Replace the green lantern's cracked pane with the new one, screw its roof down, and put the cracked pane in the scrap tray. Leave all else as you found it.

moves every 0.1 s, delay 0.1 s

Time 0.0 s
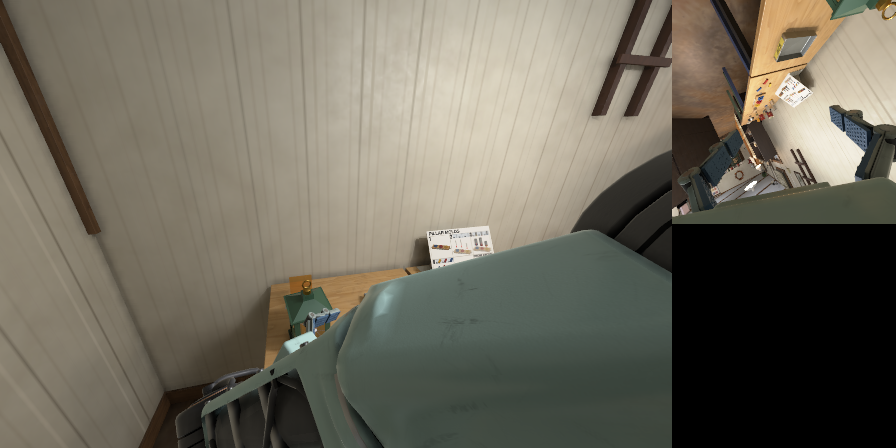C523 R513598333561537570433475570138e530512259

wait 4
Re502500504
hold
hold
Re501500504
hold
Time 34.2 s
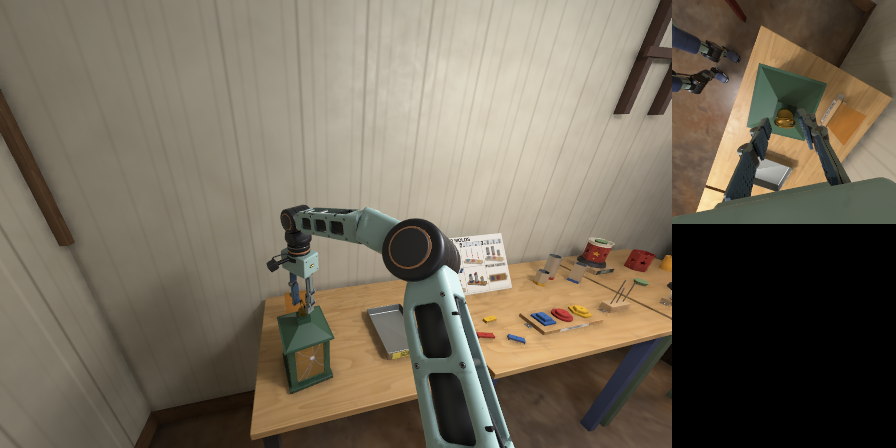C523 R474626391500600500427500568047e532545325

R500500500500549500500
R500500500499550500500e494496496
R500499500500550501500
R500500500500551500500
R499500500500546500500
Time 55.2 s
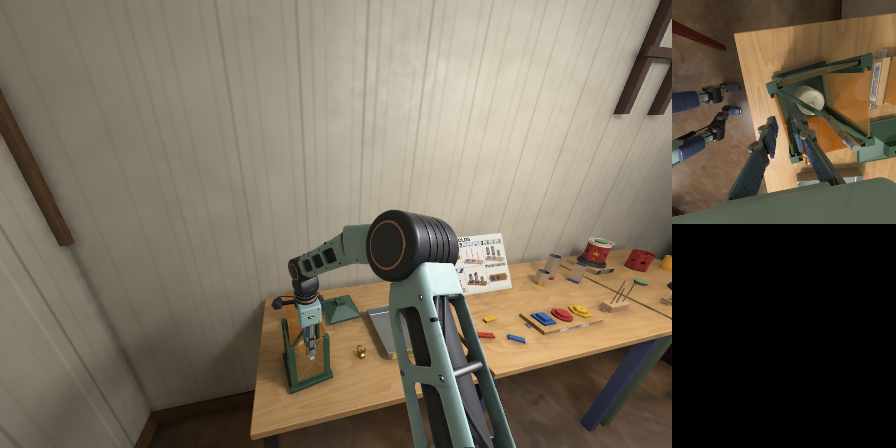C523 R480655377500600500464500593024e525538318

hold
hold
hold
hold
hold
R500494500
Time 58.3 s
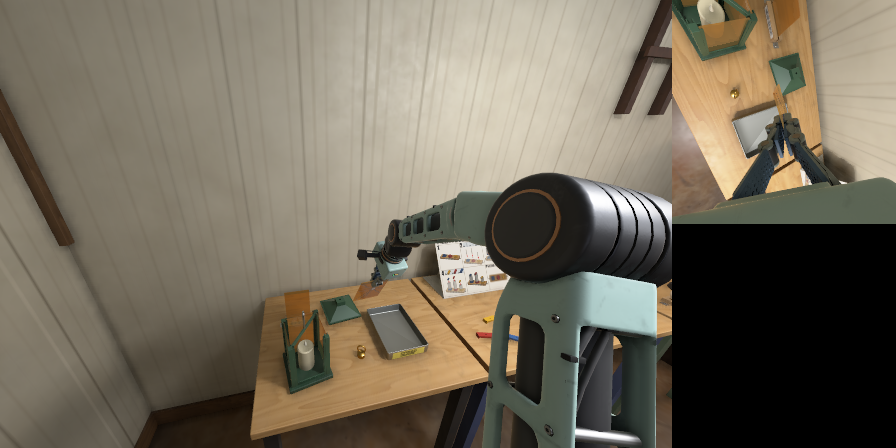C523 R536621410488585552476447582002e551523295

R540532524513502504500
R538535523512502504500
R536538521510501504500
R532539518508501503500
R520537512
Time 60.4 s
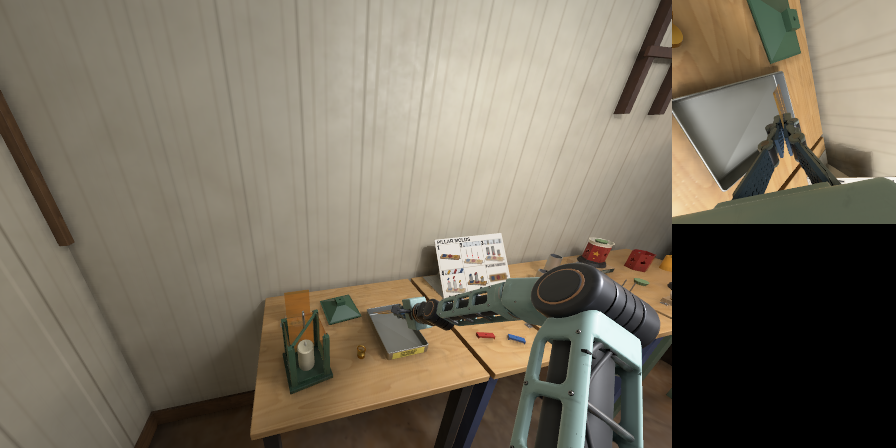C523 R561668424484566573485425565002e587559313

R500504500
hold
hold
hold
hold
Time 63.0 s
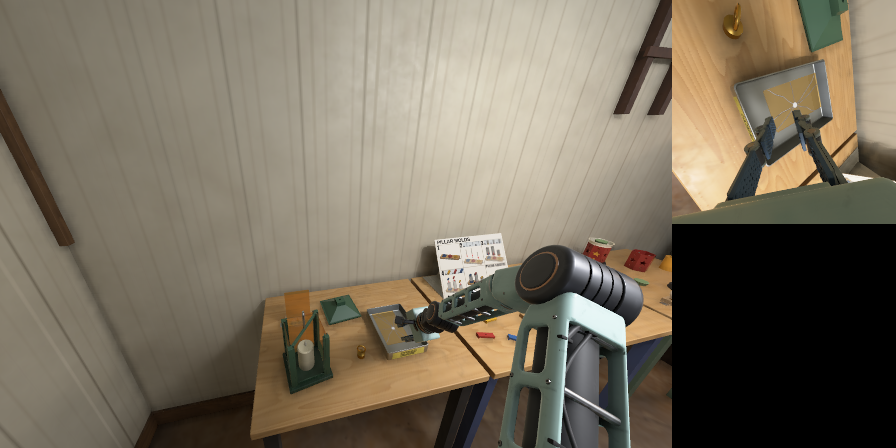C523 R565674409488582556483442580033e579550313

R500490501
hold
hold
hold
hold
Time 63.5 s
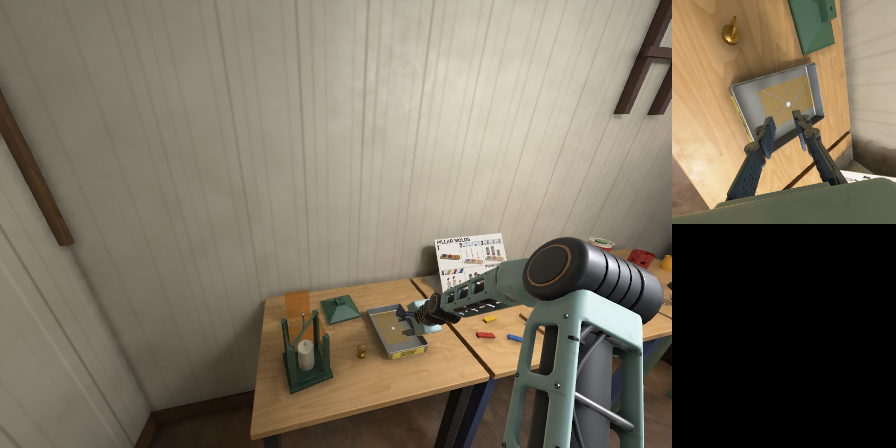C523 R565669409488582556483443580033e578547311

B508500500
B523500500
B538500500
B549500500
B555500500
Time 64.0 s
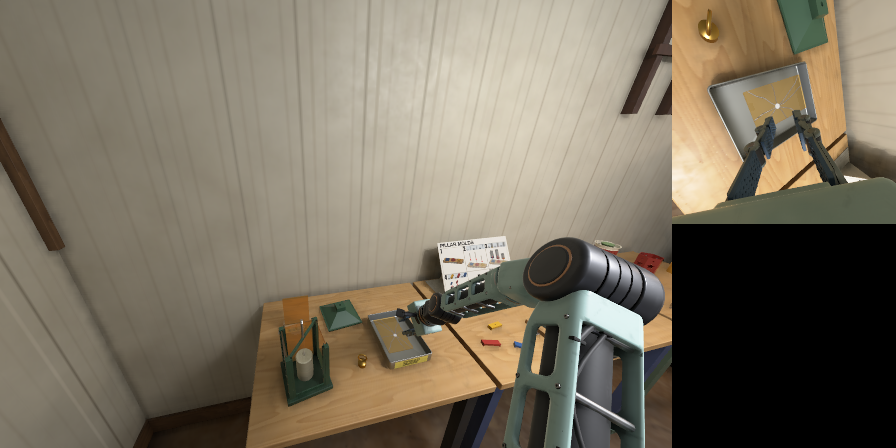C523 R565669409488582556483443580033e578547308

B556500500
B550500500
B539500500
B525500500
hold
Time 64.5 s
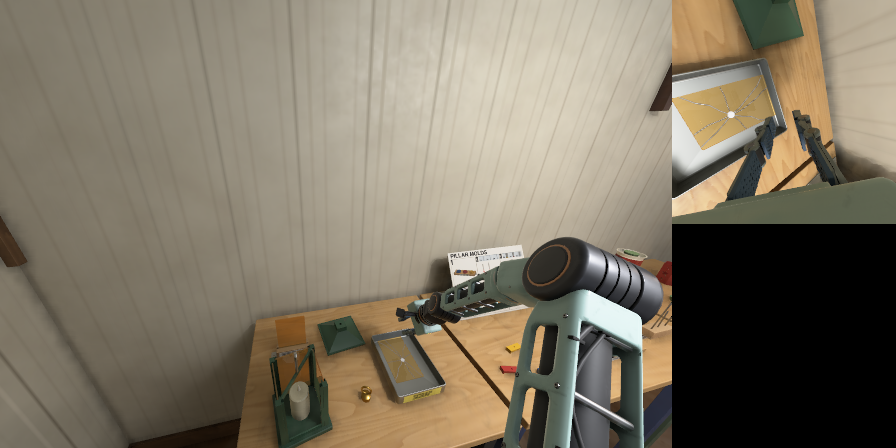C523 R565669409487582556483443580033e578547309

hold
R500498498
hold
hold
hold
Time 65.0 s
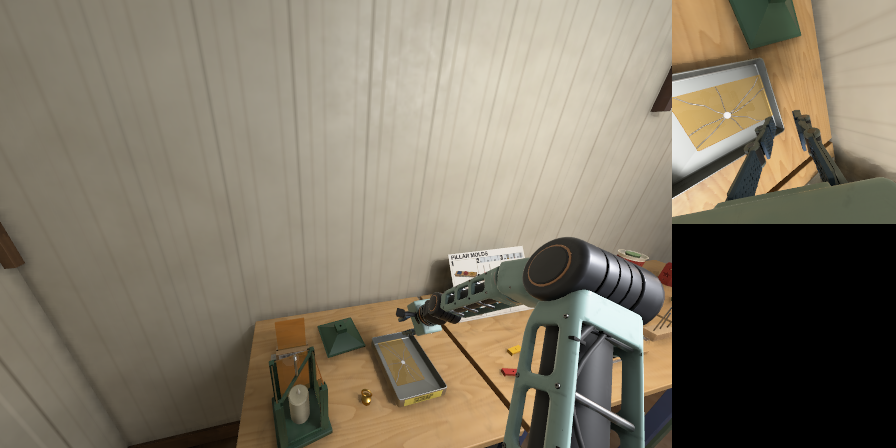C523 R565669409488582556483443580033e578546311

hold
R493498500
R483494499
R467489498498500499500
R455485497496500499500
R447482498493500498500
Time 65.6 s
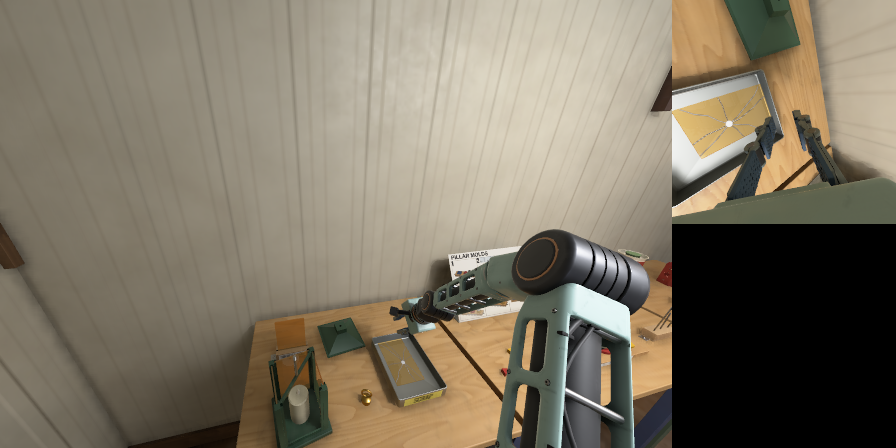C523 R560667408488582556483443580033e571543312

R444481497490500498500
R442481497488500498500
R443482496488500497500
R442481496488500497500
R442481496488500497500
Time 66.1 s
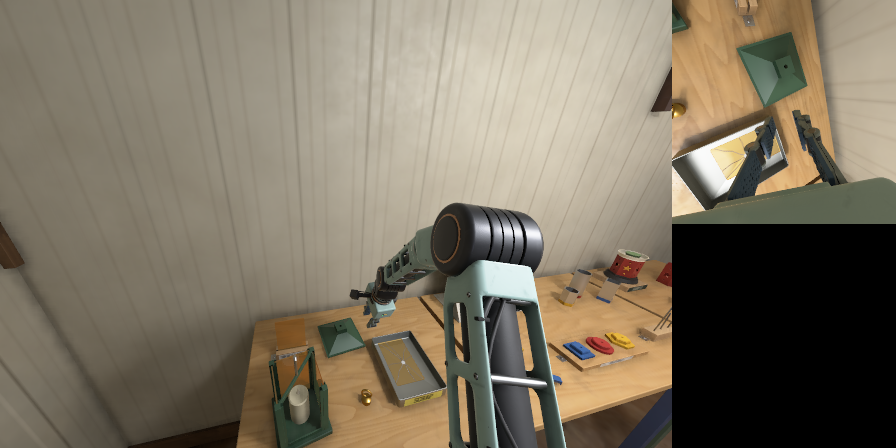C523 R527657407491591540481459589033e541534314

R444482497488500497500
R443483497488500497500
R443484496488500497500
R443484496488499498500
R442484496488500498500
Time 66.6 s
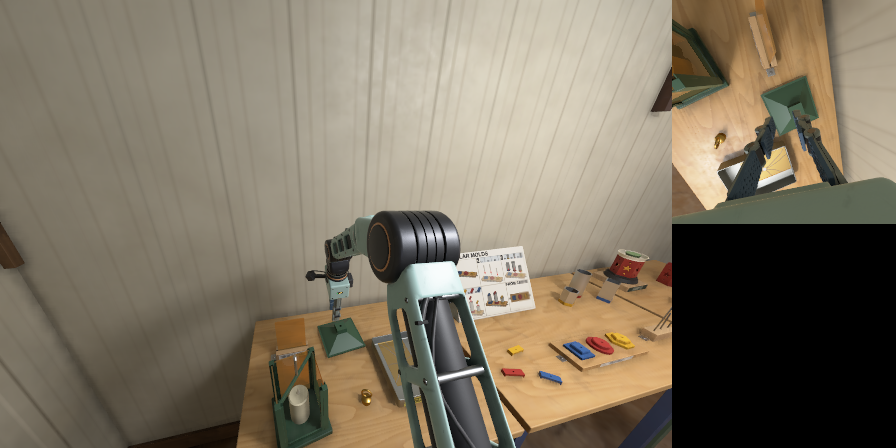C523 R499647405496598521479479596033e522537317

R443485496489500498500
R443487496492500499500
R447492497495500499500
R462502498497500500500
R477512499
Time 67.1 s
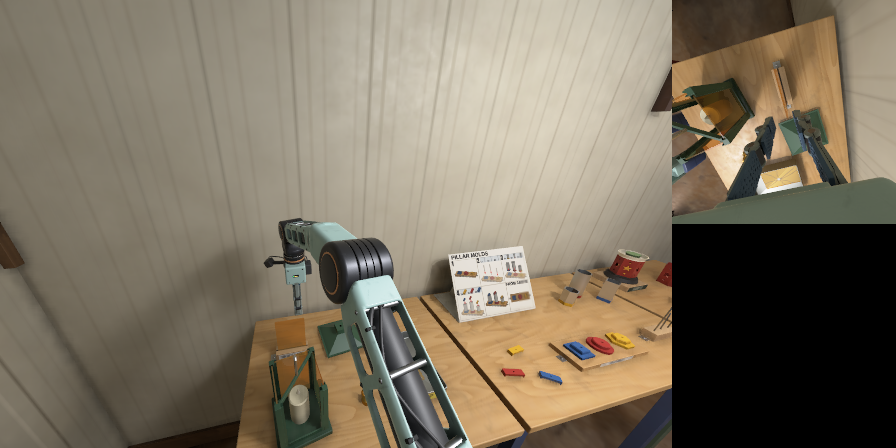C523 R468639403500600502479498598033e505553325

R492512500
R498507501
hold
hold
hold
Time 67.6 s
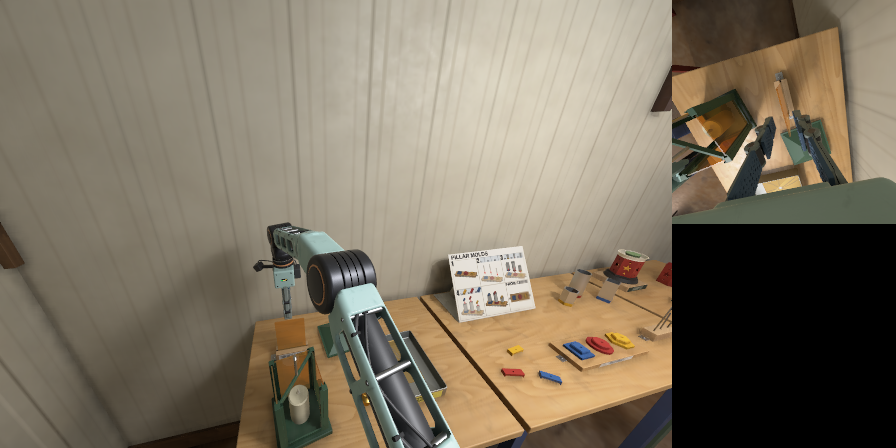C523 R459643403500600500479500598033e501558327

R500508501
R500518502500501500500
R501526502
R500527502500501500500
R500523501e495509503
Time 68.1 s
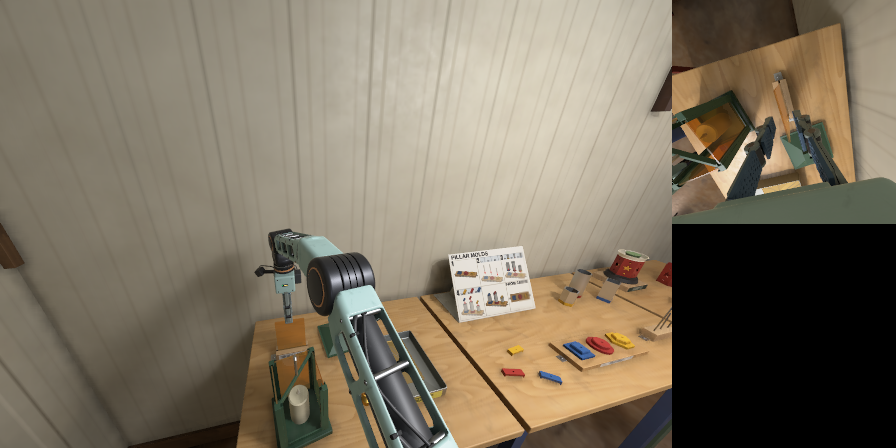C523 R459650403500600500480500598033e501560328

R500517501
R500508500
hold
hold
R500500500500500500467
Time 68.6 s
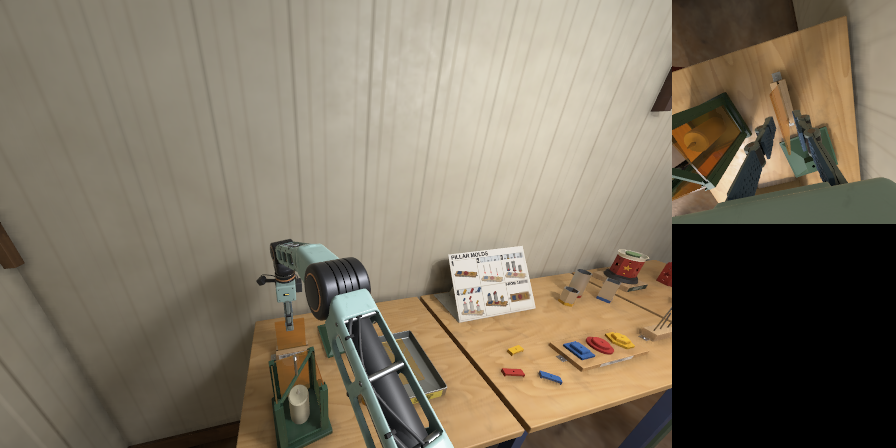C523 R459657404500600500480500598033e500563329

hold
hold
hold
hold
hold
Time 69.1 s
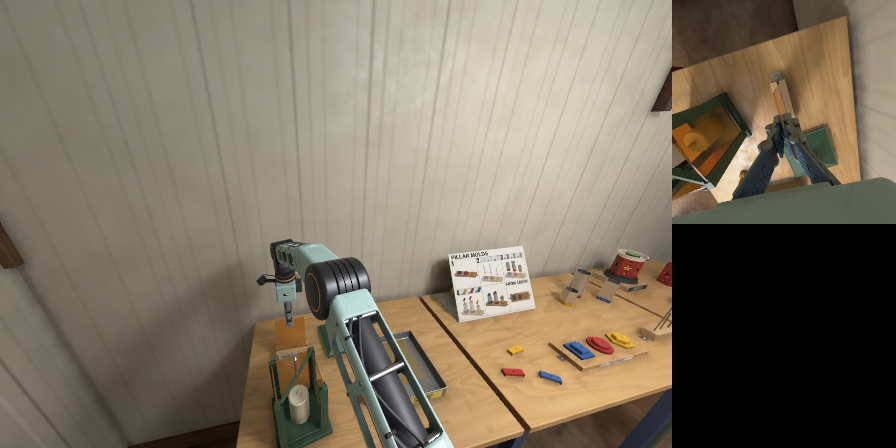C523 R459657404500600500480500598002e500563329

hold
hold
R500492500
R500483500
R500472499
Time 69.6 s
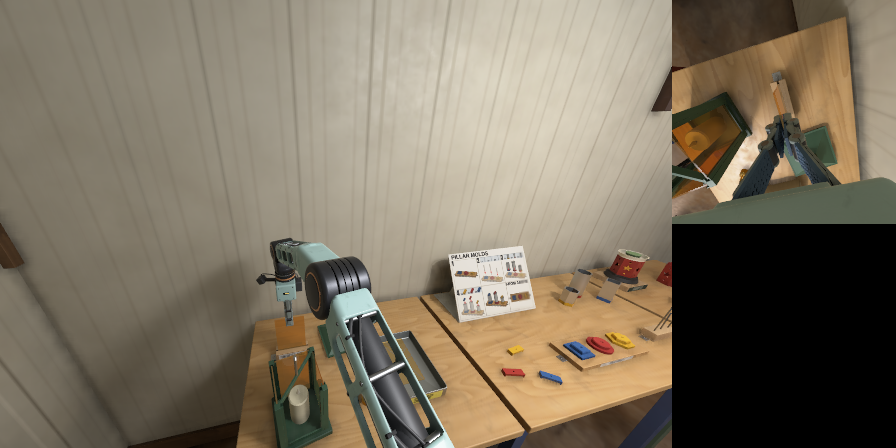C523 R459655403500600500480500598002e500562329

R501463497
R503453492
R505447486500499501500
R508445479499498501500
R510445473499497501500
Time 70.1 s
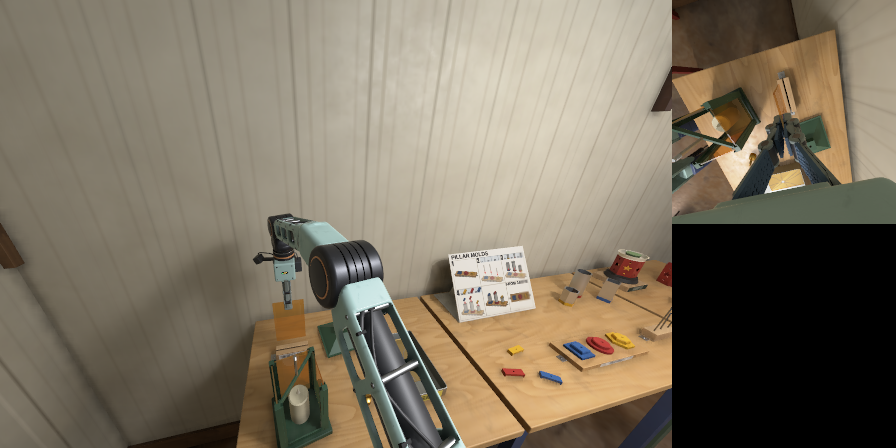C523 R461635400499600500480499598002e503552323

R510449469499497501500
R512452467499497501500
R513455464498496501500
R514456461498496501500
R515459458499497501500
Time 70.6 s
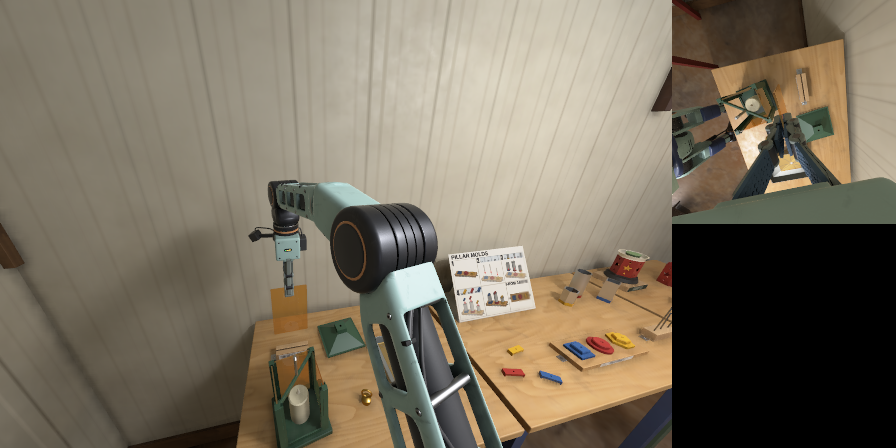C523 R467605381496600499473500596002e512532307

R516462456499497501500
R517467453499496501500
R518473449498496501500
R519487448498497501500
R518503450498497501500
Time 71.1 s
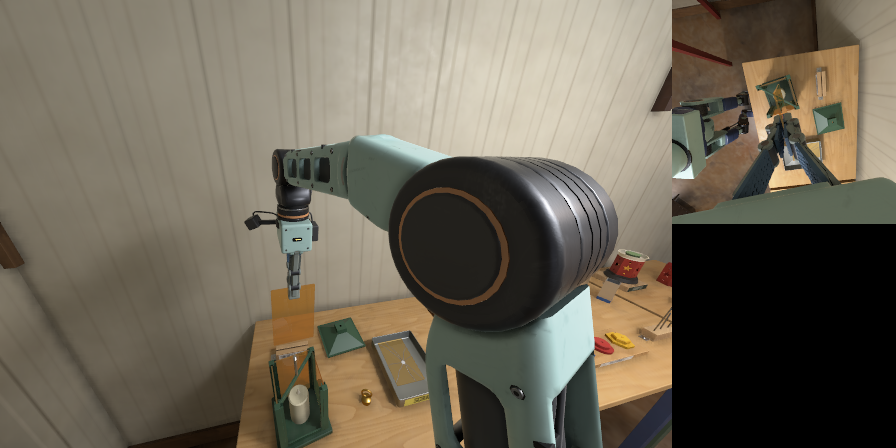C523 R476587356493600499467499594002e523517283

R514525460499497501500
R510542473
R505546486498499500500
R502537495
R501522499
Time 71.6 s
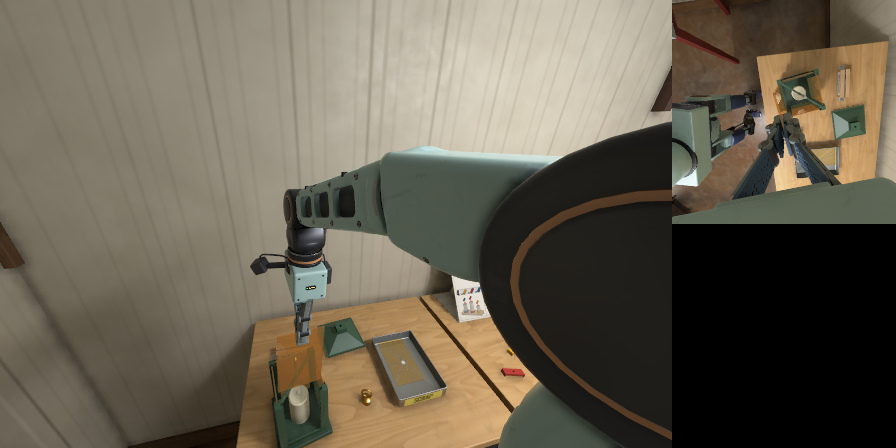C523 R482604340492600496464501593002e529513267

R500510500
hold
R500500500
hold
hold
R500501500
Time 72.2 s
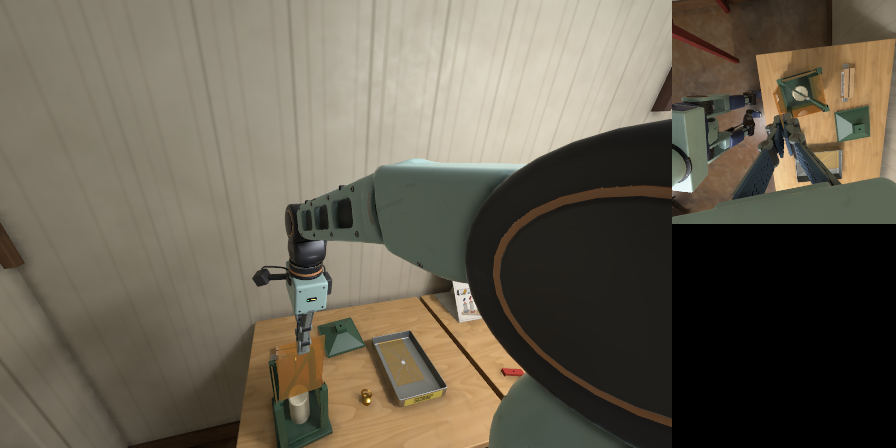C523 R482608340492600496464501593002e528513268

R499503500501500500500
R499505500
R499505500
R499505500
R500505500
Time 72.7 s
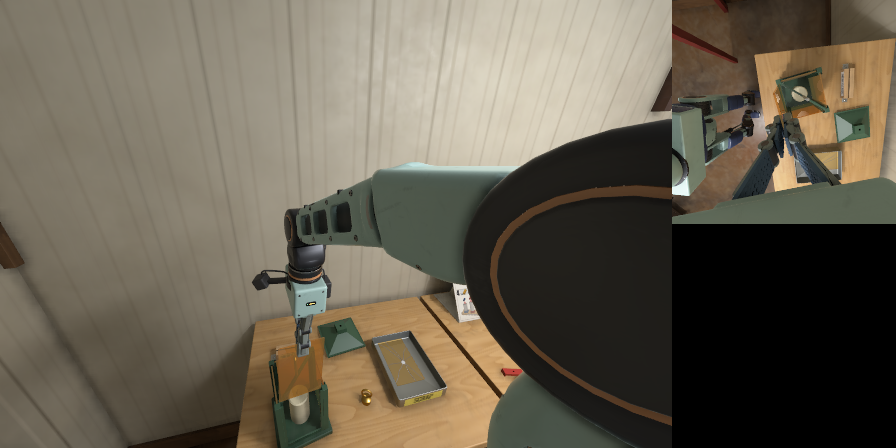C523 R482610340492600497464500593002e528513268

R502504501
R504503502
R504503501
R502504500
R501504500
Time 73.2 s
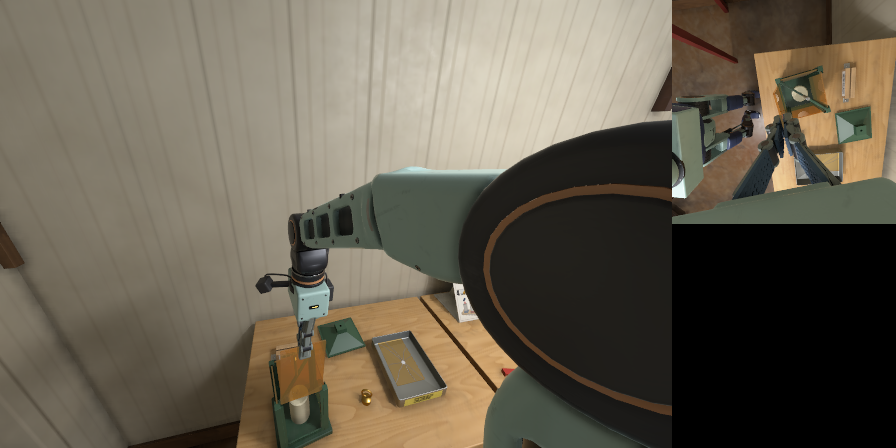C523 R483613340491600497464500593002e528513269

R501505501
R501505500
R501503500
hold
hold
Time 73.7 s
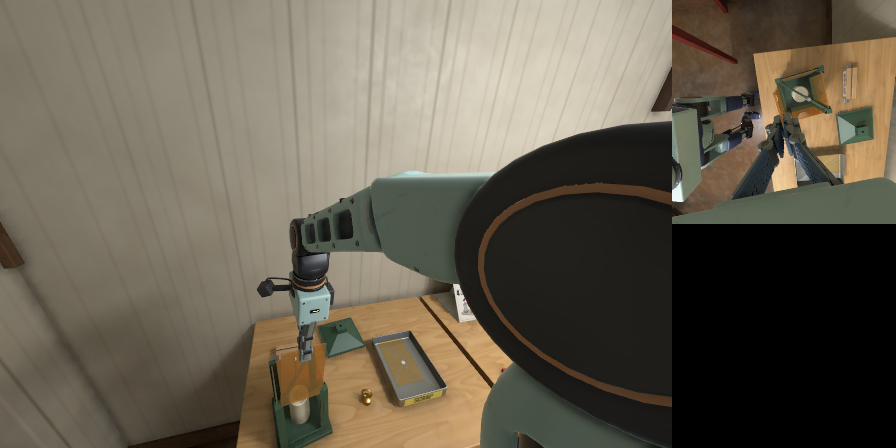C523 R483615340491600497464500593002e528513270

R500501500
R497505499501500496500
R494511498502500494500
R492515497503500494500
R494520497502500496500
R496527498501500498500
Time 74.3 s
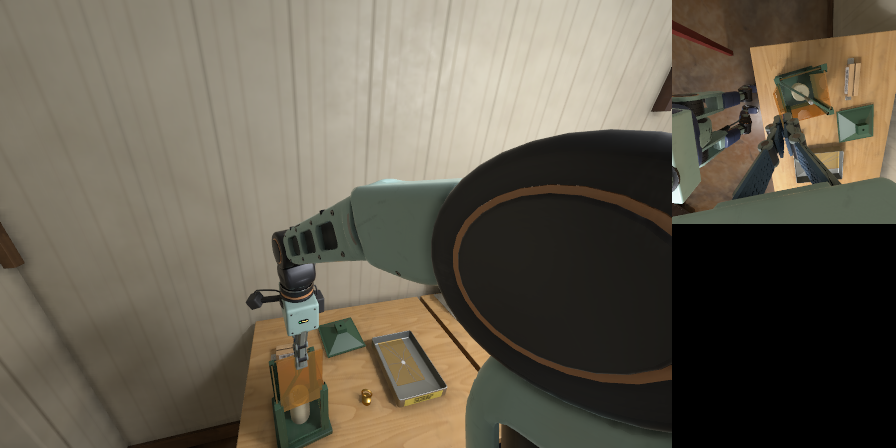C523 R480621339499600500464500593002e526514272

R498533500
R499535500
R500534500501500500500
R500535500
R501534501500500499500
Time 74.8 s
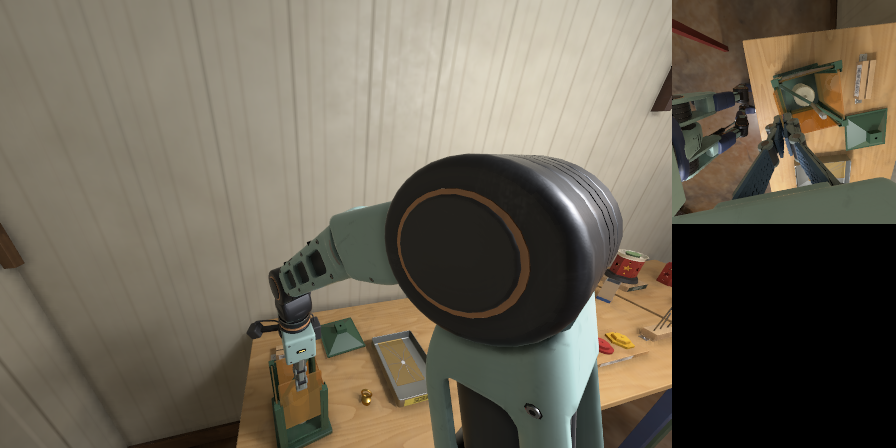C523 R480639339500600501464500593002e522516281

R501530501
R501525501
R501516501500500499500
R501510501
R501507501
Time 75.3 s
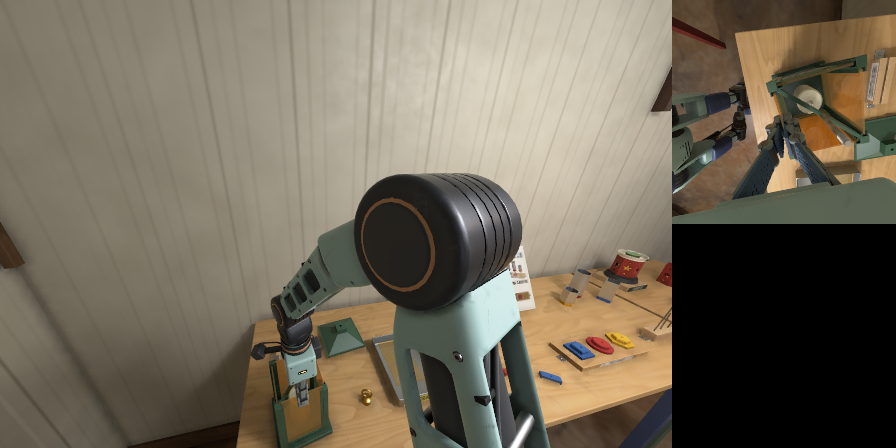C523 R480652339501600500464501593002e518520290

R501505501
hold
hold
R500500500500500500500
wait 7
R500500500500500500518
hold
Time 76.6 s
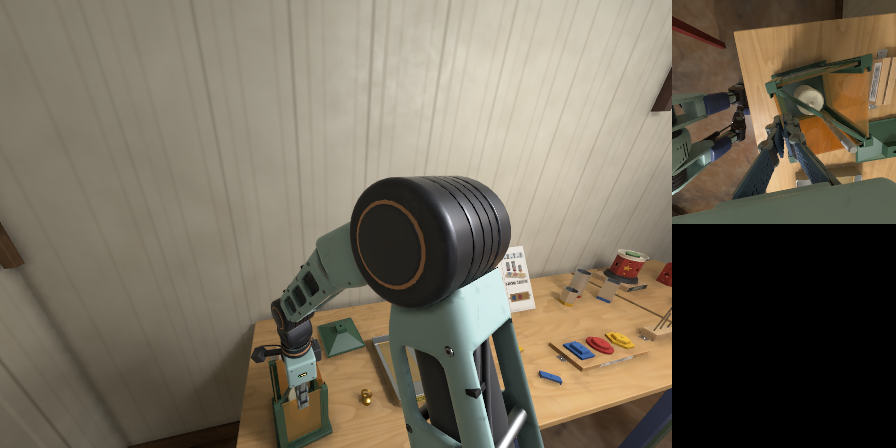C523 R480654339501600500463501593002e517521291

hold
hold
hold
R500494500
R501486500501501499500
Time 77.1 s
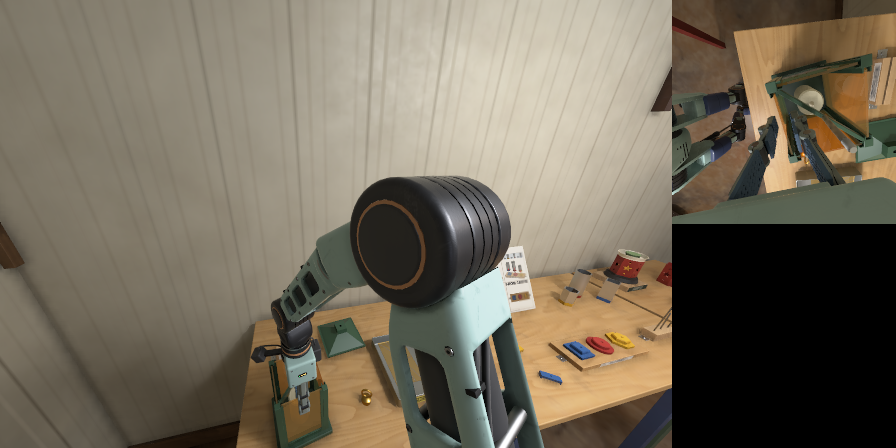C523 R480654339501600500463501593024e517521291

R501471500
R500456499500500500500
R500449499
R500449500
R500460500
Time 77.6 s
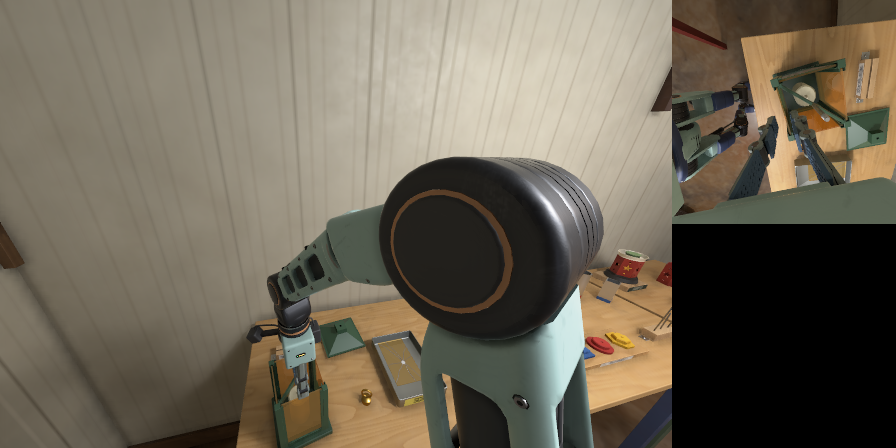C523 R480637339502600501464500593024e522516280

R500475500
R500488500
hold
hold
hold
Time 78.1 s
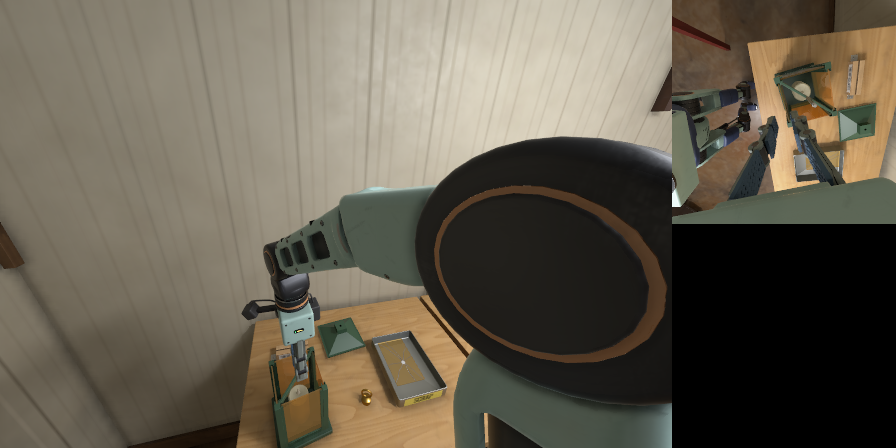C523 R480624339502600501464500593024e525514274

hold
B498500500
B488500500
B473500500
B458500500
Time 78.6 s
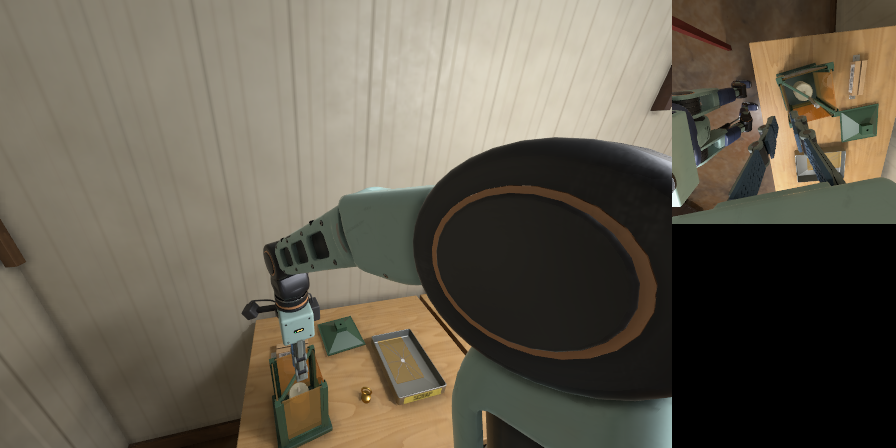C523 R480624338502600500464501593024e524515275

B448500500
B444500500
B445500500
B450500500
B462500500
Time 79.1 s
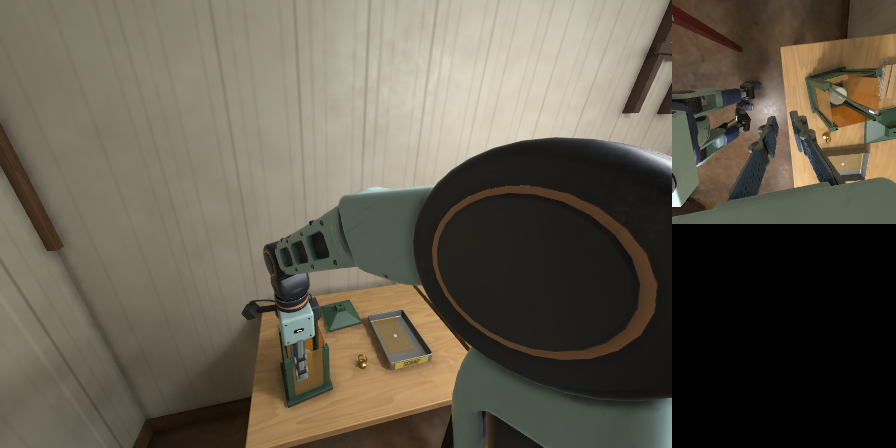C523 R480624339502600500464500593024e524515278

B476500500
B490500500
hold
R500500501
hold
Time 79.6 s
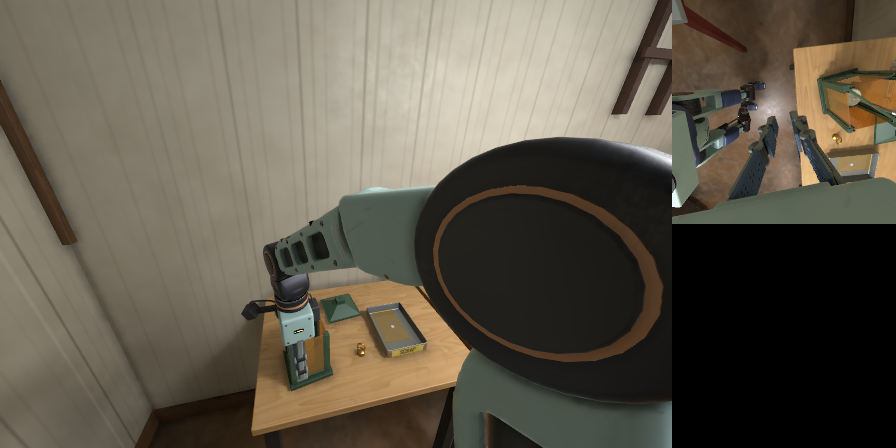C523 R480624339502600501464500593024e525515274

hold
hold
hold
R502501507500500500540
R505502517501501500500
R509504532502504501500
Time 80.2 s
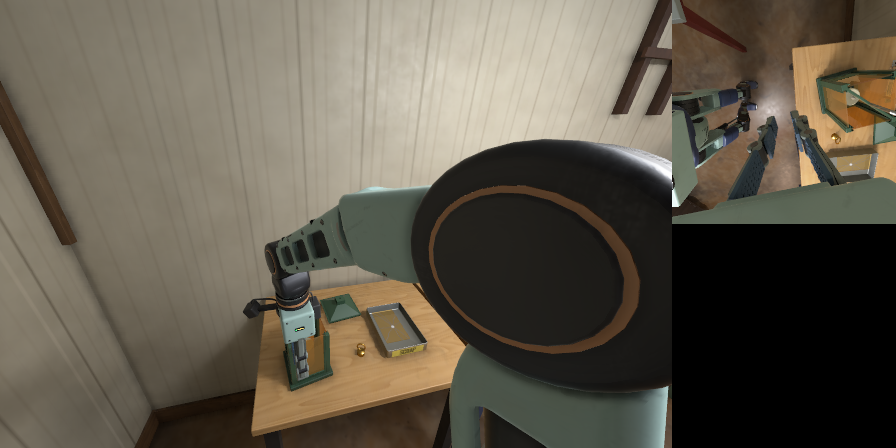C523 R480624340502600500464500593026e524515275

R512505545504507502500
R514507552507512503500
R514508554510518505500
R514508554513522508500
R514508555514524509500
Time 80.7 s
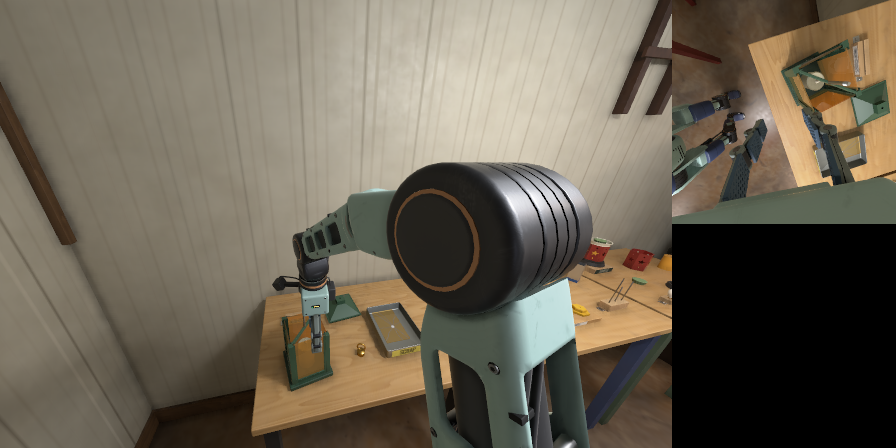C523 R487628366497599512487487598064e524518286

R514509553514524511500
R513510553514524512500
R514510554513524514500
R513510554513523515500
R513512554513523516500
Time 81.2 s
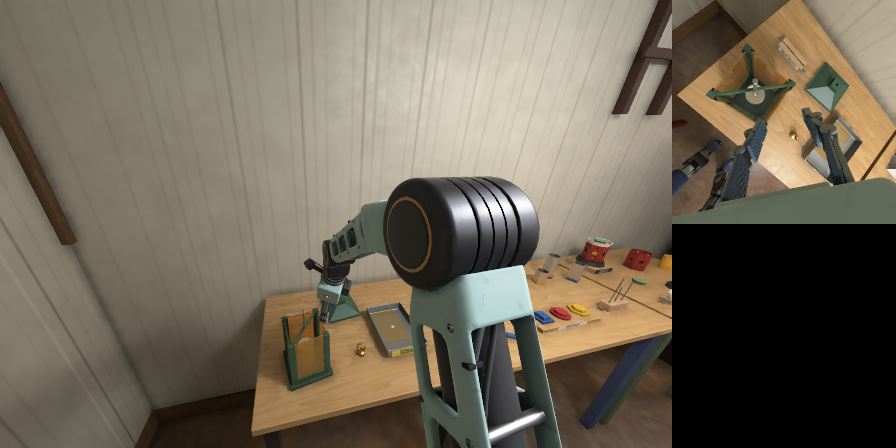C523 R494633393489593536530469590064e524522296

R512513552512523517500
R512514553511522519500
R512515553511520520500
R512517552511519521500
R511519551511519522500
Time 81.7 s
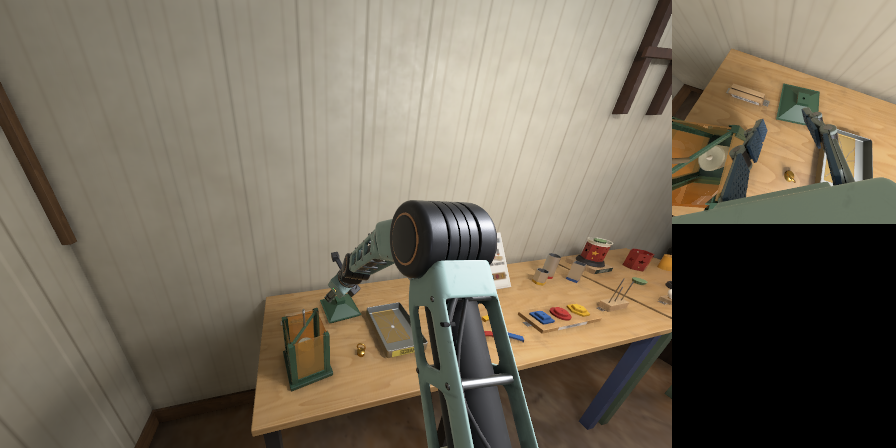C523 R502641425480576562576472559064e530532312

R511522550510517522500
R511525549508514521500
R509531547507511518500
R506536541506508513500
R502536528504504508500
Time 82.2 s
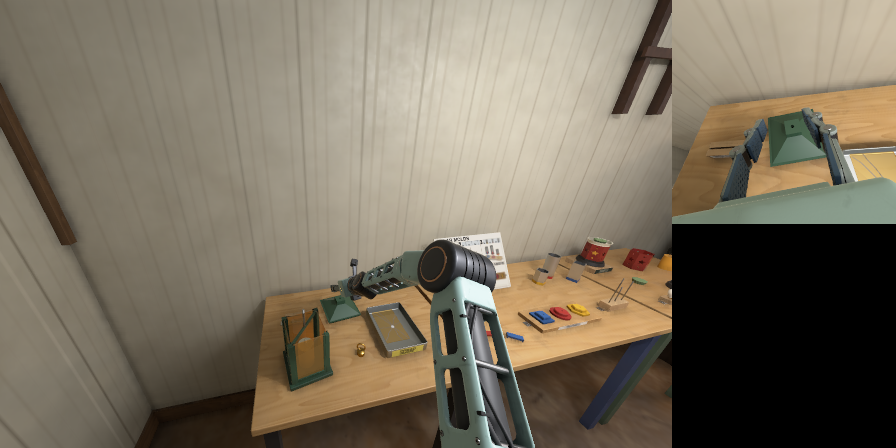C523 R506654449475559576594494535064e549557332

R500532517
R498520508
R497509503
hold
hold
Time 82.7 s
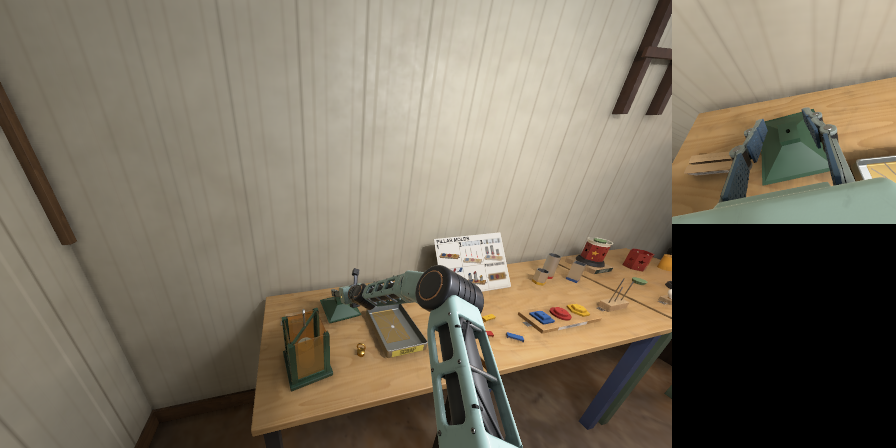C523 R507669458474555579595500531064e554575339

hold
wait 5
R499508502
R498517504
R497525506
R496528507500501500500
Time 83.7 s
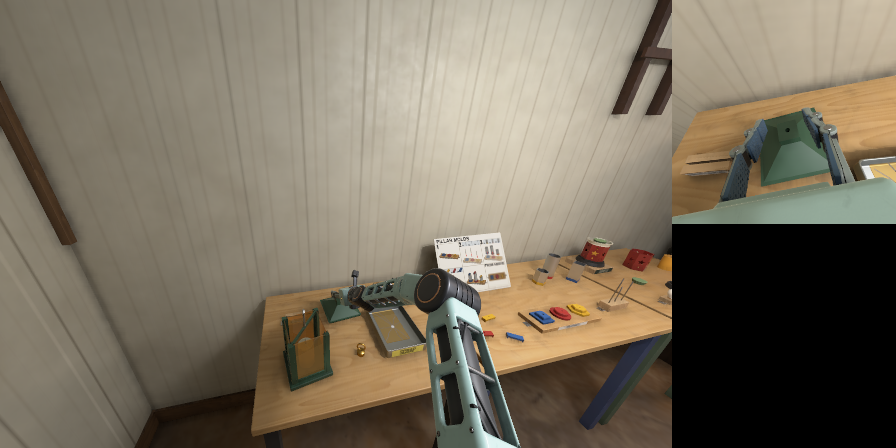C523 R506672458474555579595500532064e553579340

R497524505
R499516503
R500508502
hold
hold
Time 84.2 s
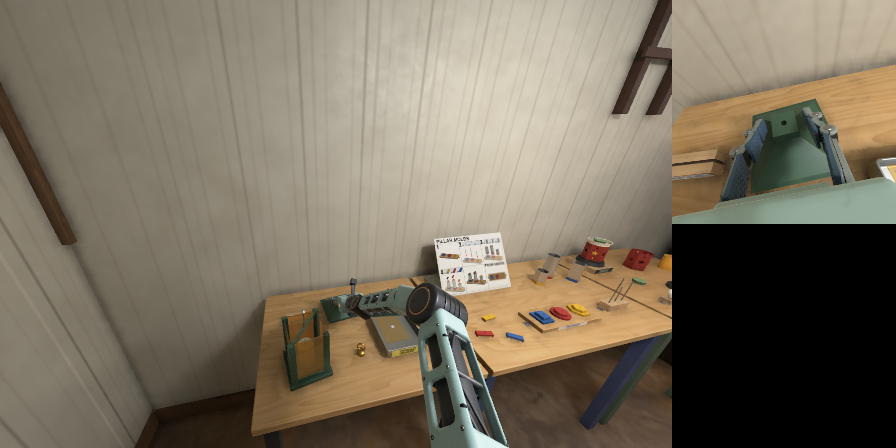C523 R505682461475555579595500531064e551589343

R500500499500500500460
R500500500500500500460
R500500500500500500460
R500500500500500500460
R500500500500500500460
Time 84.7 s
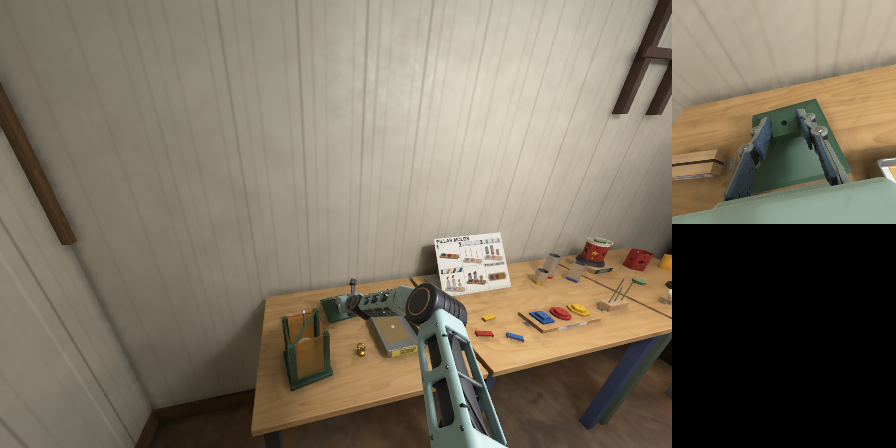C523 R505682461475555579595500531046e551589343

R500499500500500500490
R500499500500500500490
R500500500500500500490
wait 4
R500492500
R500483499
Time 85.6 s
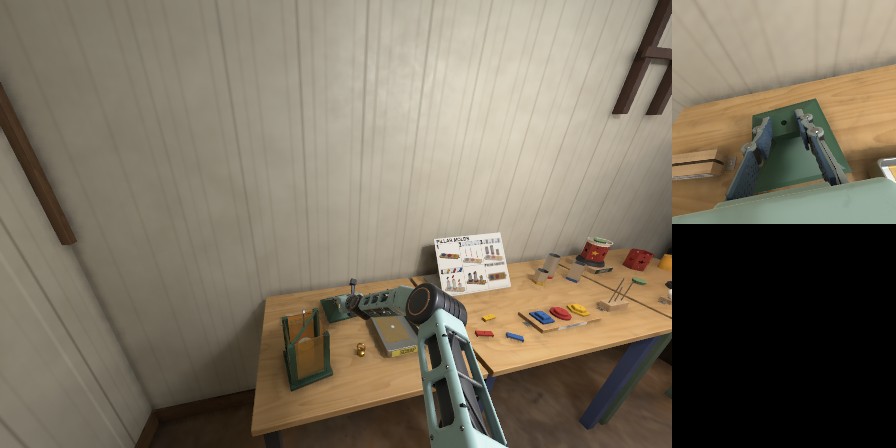C523 R505683461475555579595500531039e551589343

R498468495e502473494
R495456490
R493449486500499500500
R492445482
R491446480
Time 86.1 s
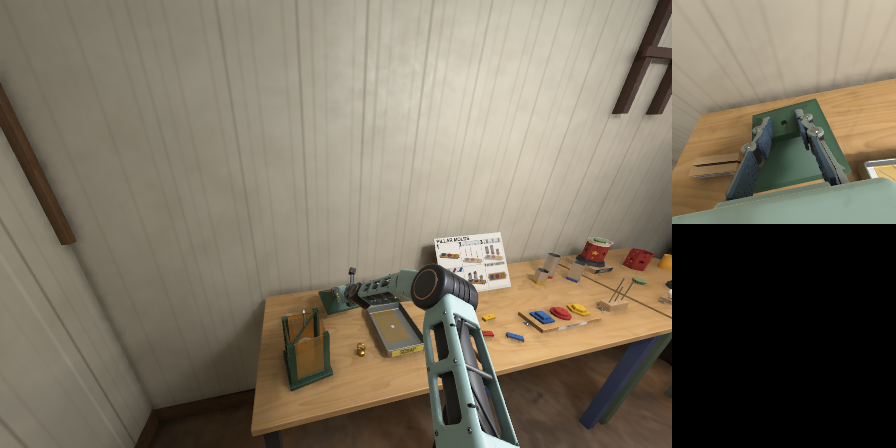C523 R503664457474555579595500531039e551572339

R490446479
R489446478500499500500
R489446476
R489449475500499500500
R488450474
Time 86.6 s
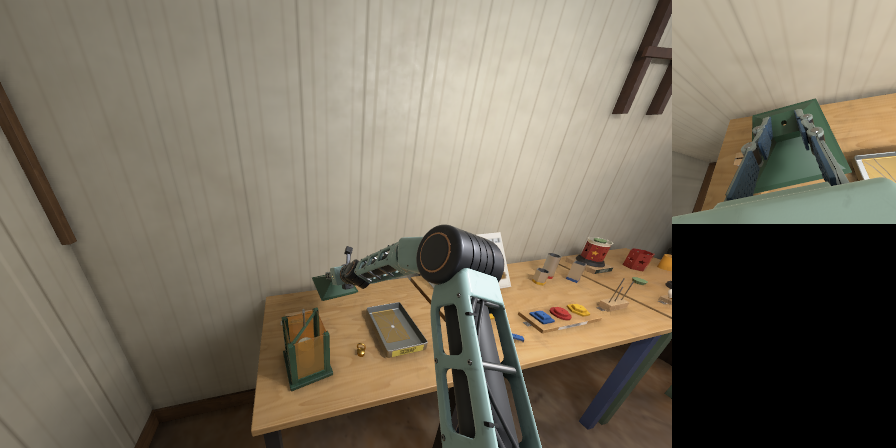C523 R499638446473555579595500532039e546545324

R486451471500499500500
R485453468
R484455465500499500500
R483459463
R481465459
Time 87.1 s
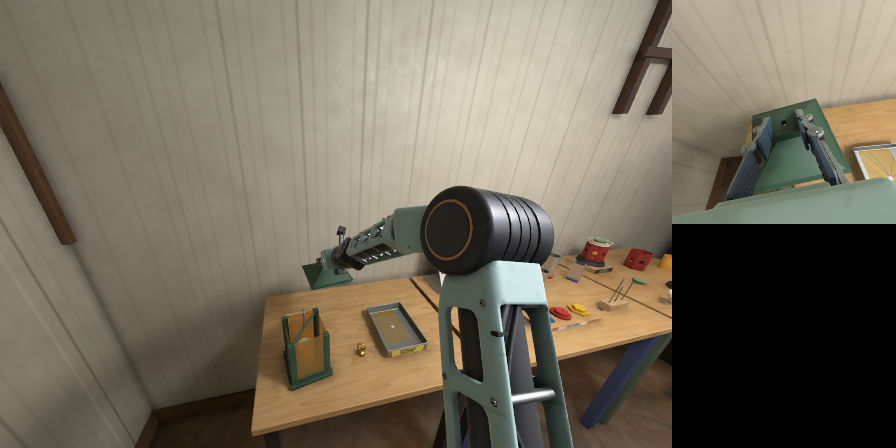C523 R491610428472555579594500534039e537526303

R479472454501499500500
R478485451
R478499450500499500500
R479518455
R483532462
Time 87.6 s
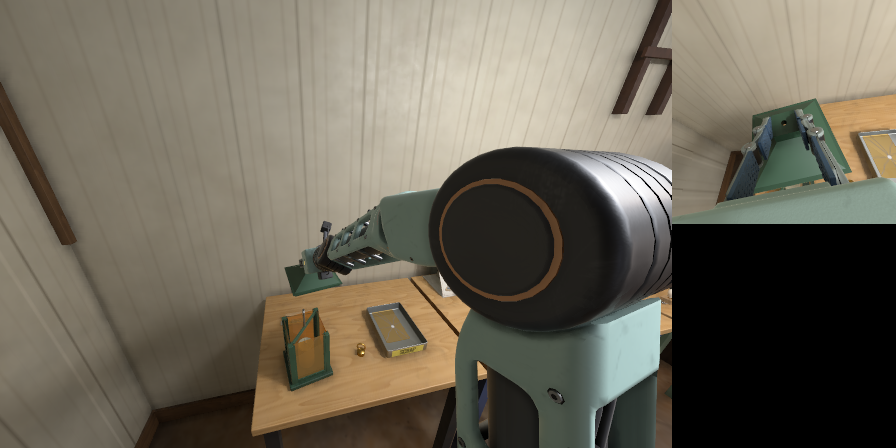C523 R480599404471555579594499535039e529515279

R488536475
R494532487
R498521495
R499509498
hold
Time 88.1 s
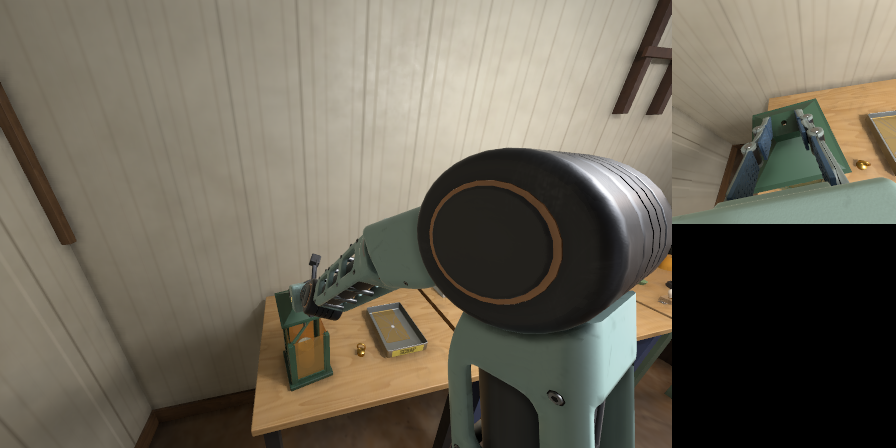C523 R474615392471555579594499535039e528516282

hold
hold
R501500500
R501506500
R500515500
R500523500
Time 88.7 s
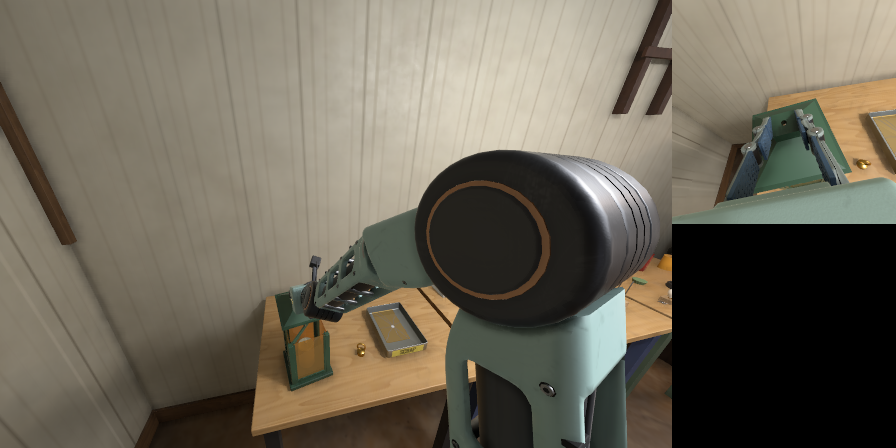C523 R475617392471555578594499535039e528517283

R500528500
R500527500
R500523500
R500519499
R500516499
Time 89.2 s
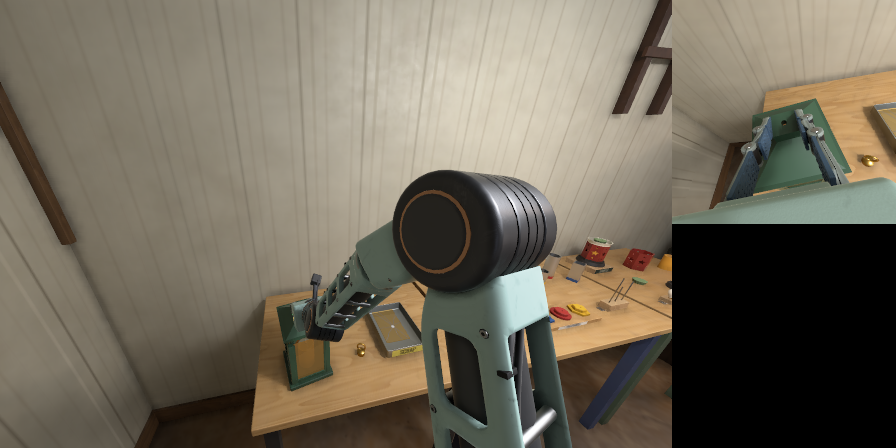C523 R475630392471555578594499535039e527521295

R500515499
R499511501
R500505499
R500504500
hold
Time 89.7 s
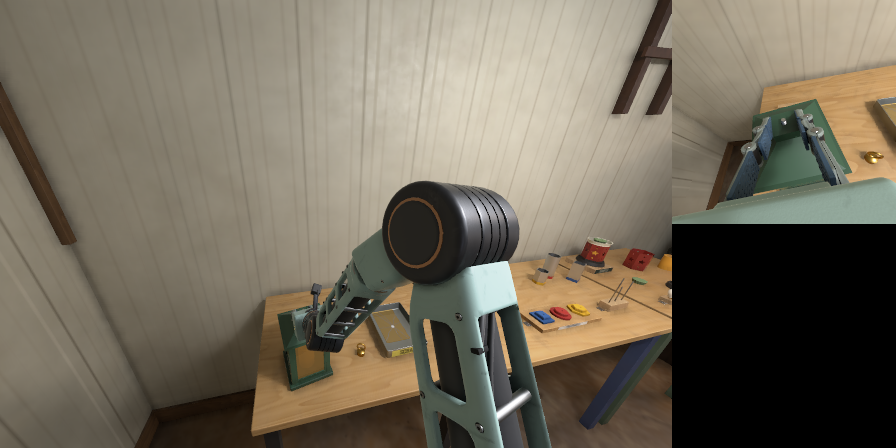C523 R474637392471555578594499535039e526525301

hold
hold
R500500500500500500525
hold
hold
